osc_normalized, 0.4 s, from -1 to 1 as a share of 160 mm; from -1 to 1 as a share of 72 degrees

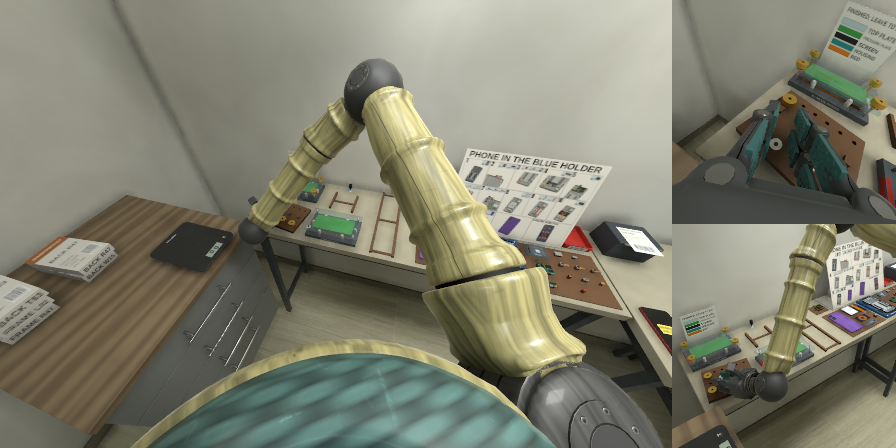R 833 10 57, 85 -22 -47, -25 -97 -1, 22. Base. Head -19 46. Camera 127 -27 664, 66 -23 -72, -33 -95 0

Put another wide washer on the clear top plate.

[-0.006, 0.003, -0.051, -0.001, 0.000, 0.062, 0.60, 0.000, 0.000, 0.000, 0.000, 0.000]
